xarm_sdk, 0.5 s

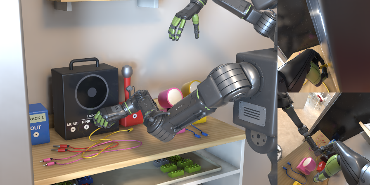R 496 1 413, 6 3 -100, -5 100 3, 96, tips 15 -12 123, 21 106 124, 4 106 126, -12 107 121, -28 104 102. L 669 320 38, 46 28 -85, -7 -94 -34, 0, tips 18 -35 107, 19 -54 109, 6 -46 62, -10 -44 56, -22 -42 50. Base. Camera -811 1146 627, 80 -55 -25, -57 -82 0
right.set_servo_cartesian([496.5, 0.9, 412.6, 178.5, 3.5, -177.0])
right.set_gripper_position(850)
right.move_thumb(15.4, -12.0, 122.7)
right.move_index(21.4, 105.5, 124.3)
right.move_middle(3.7, 106.3, 125.8)
right.move_ring(-12.4, 107.1, 121.4)
right.move_little(-27.9, 104.4, 102.2)
left.set_servo_cartesian([669.0, 320.2, 38.3, -157.8, -24.0, -13.8])
left.set_gripper_position(3)
left.move_thumb(18.2, -34.7, 107.0)
left.move_index(18.6, -54.5, 108.9)
left.move_middle(6.4, -45.6, 62.1)
left.move_ring(-9.9, -43.6, 55.7)
left.move_little(-22.2, -41.9, 50.2)
base.move(0.0, 0.0, 0.0)

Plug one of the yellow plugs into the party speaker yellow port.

right.set_servo_cartesian([495.7, 0.6, 412.8, 178.5, 3.6, -177.0])
right.move_thumb(15.5, -12.0, 122.7)
right.move_index(21.3, 106.3, 123.9)
right.move_middle(3.7, 106.8, 125.7)
right.move_ring(-12.3, 107.3, 121.4)
right.move_little(-27.9, 103.7, 102.7)
left.set_servo_cartesian([672.6, 318.8, 39.0, -157.8, -24.2, -13.7])
left.set_gripper_position(80)
left.move_thumb(18.2, -27.1, 106.9)
left.move_index(18.0, -62.9, 108.9)
left.move_middle(6.4, -45.1, 63.6)
left.move_ring(-10.0, -43.2, 56.8)
left.move_little(-22.0, -41.4, 50.7)
base.move(0.1, 0.0, 0.0)
